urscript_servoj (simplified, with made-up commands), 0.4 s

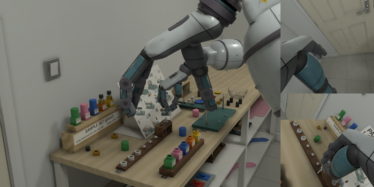R joints 95 89 -62 114 77 -58 23, 652 -502 176, 0 -1 -100, 100 10 0, 0, tips 22 50 152, 34 67 154, 8 71 154. L joints 117 55 -35 99 70 -112 29, 699 398 517, 0 0 -100, -100 0 0, 119, tips 21 14 152, 30 -130 154, 6 -130 154. Torso joints 396. Base. Camera 731 994 733, 4 -95 -31, -100 -3 -3
right: servoj([1.6575, 1.5526, -1.0791, 1.9958, 1.3353, -1.0145, 0.4099])
right: rq_move(255)
right: set_thumb([0.022, 0.050, 0.152])
right: set_index([0.034, 0.067, 0.154])
right: set_middle([0.008, 0.071, 0.154])
left: servoj([2.0408, 0.9582, -0.6122, 1.7235, 1.2219, -1.9536, 0.5102])
left: rq_move(0)
left: set_thumb([0.021, 0.014, 0.152])
left: set_index([0.030, -0.130, 0.154])
left: set_middle([0.006, -0.130, 0.154])
set_torso([0.396])
set_base([0.000, 0.000, 0.0000])

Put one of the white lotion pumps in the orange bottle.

right: servoj([1.6171, 1.6194, -1.0709, 2.2257, 1.3289, -0.9768, 0.4545])
right: set_thumb([0.023, 0.057, 0.150])
right: set_index([0.033, 0.064, 0.153])
right: set_middle([0.008, 0.067, 0.152])
set_base([0.000, 0.000, 0.0001])
